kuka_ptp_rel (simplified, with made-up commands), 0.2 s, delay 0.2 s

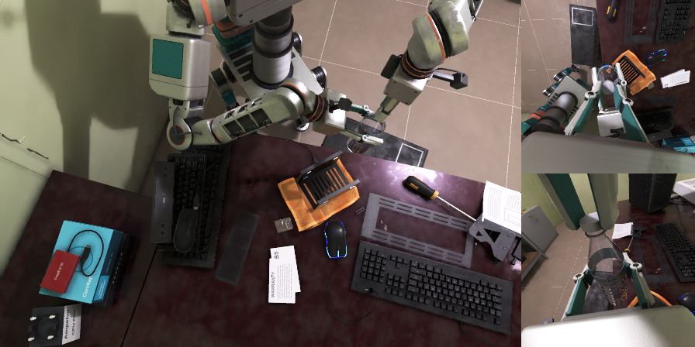R joints 51 31 -42 123 -149 72 -6, 587 -12 266, 53 73 -42, 81 -59 0, 57. L joints 118 -1 -88 58 -117 130 46, 580 -22 376, 1 0 -100, 51 -86 1, 27. Torso joints 250. Camera 764 -463 1111, -25 14 -96, 49 87 0

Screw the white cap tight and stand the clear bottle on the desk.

R: GRIP(55.2)
L: PTP_REL {A1 0.40, A2 0.33, A3 -0.81, A4 0.50, A5 1.47, A6 -1.10, A7 -23.17}
L: GRIP(0.6)
